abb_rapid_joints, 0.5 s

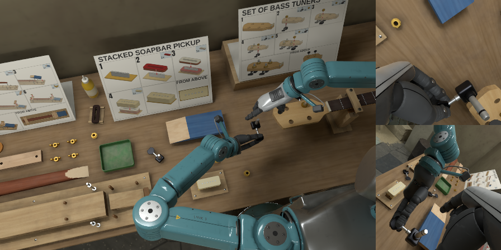R joints 107 8 -92 85 111 -54 -15, 420 119 280, -1 0 -100, 0 100 0, 66, tips 15 -7 124, 15 103 125, 6 44 74. L joints 91 75 -103 130 105 -38 141, 373 137 197, 17 -98 -13, 4 -13 99, 0, tips 15 -40 124, 24 -55 126, 7 -55 125. Torso joints 358. Base. Camera 56 447 1273, 36 -7 -93, -20 -98 0
T_ROB_R: MoveAbsJ [106.8,7.5,-92.2,85.3,111.2,-54.3,-15.3], vmax, fine, tool0;
T_ROB_R: g_MoveTo 66.0;
T_ROB_R: Set_thumb [15.2,-7.4,123.8];
T_ROB_R: Set_index [15.3,103.4,124.5];
T_ROB_R: Set_middle [5.8,43.8,74.1];
T_ROB_L: MoveAbsJ [90.6,74.8,-103.0,130.4,105.5,-37.9,141.3], vmax, fine, tool0;
T_ROB_L: g_MoveTo 0.0;
T_ROB_L: Set_thumb [15.2,-39.7,124.4];
T_ROB_L: Set_index [24.0,-54.6,125.9];
T_ROB_L: Set_middle [6.9,-54.9,125.3];
Set_torso [357.9];
Set_base [0.0,0.0,0.0];

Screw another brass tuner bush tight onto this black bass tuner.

T_ROB_R: MoveAbsJ [108.6,7.2,-98.3,93.8,101.7,-45.6,2.9], vmax, fine, tool0;
T_ROB_R: g_MoveTo 31.2;
T_ROB_R: Set_thumb [16.2,17.1,107.1];
T_ROB_R: Set_index [15.9,78.7,109.0];
T_ROB_R: Set_middle [5.7,43.8,74.0];
T_ROB_L: MoveAbsJ [91.7,89.0,-95.3,119.6,126.1,-56.3,116.7], vmax, fine, tool0;
T_ROB_L: Set_thumb [15.6,-55.6,118.5];
T_ROB_L: Set_index [22.0,-45.7,122.6];
T_ROB_L: Set_middle [6.3,-49.5,122.9];
Set_base [0.0,0.3,0.0];
